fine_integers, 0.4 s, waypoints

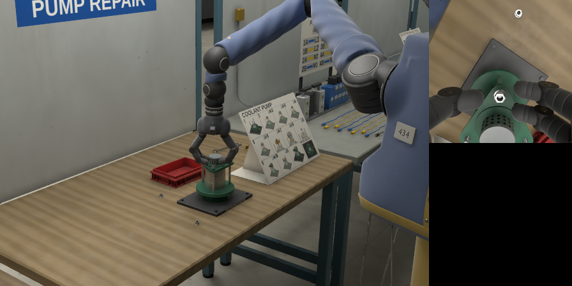R 228 -759 166, 1 -1 -100, 75 -67 1, 33, tips 0 -31 159, 15 24 160, -15 25 160. Base. Camera 1313 795 883, -54 -78 -32, -82 57 1
22818,-75870,16591,28592,12805,94,3292,0,-3100,15851,1517,2433,15994,-1517,2452,16009,0,0,0

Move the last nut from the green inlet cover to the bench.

22766,-75815,15984,28823,12304,108,2406,0,-2431,15759,1517,2054,15897,-1517,2075,15912,7,-14,5
